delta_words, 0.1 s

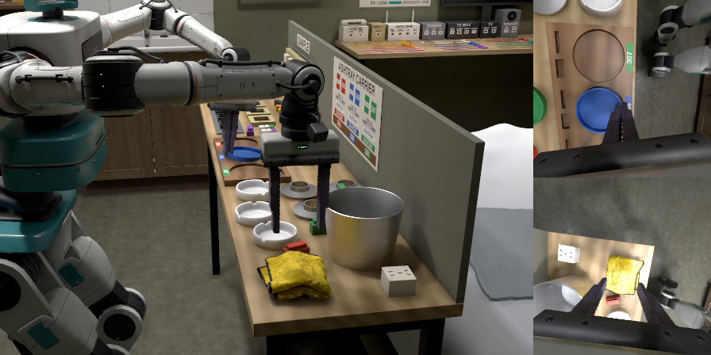R 55 478 995, 0 100 0, -99 0 -15, 70. L -111 563 1652, -11 99 -3, -95 -11 -31, 3. Base. Camera 606, 0 36 93, 100 0 0

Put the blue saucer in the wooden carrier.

R right 0 tipaway 0 L left 1 down 7 tipaway 1 tipright 3 close 3 B500500500
